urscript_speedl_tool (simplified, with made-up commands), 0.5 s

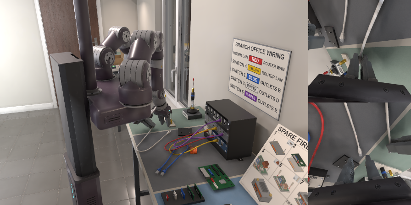R 53 649 1290, 21 93 29, -81 0 59, 32. L -28 702 1359, 69 71 9, -70 64 31, 12. Base. Camera 735, -1 38 93, 100 2 0

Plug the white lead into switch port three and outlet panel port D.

right: speedl(in_tool([0.012, 0.003, 0.083, 0.00, 0.00, 0.00]), a=5)
right: rq_move(169)
left: speedl(in_tool([0.000, 0.000, 0.000, 0.00, 0.00, 0.00]), a=5)
left: rq_move(255)
set_base([0.000, 0.000, 0.000])
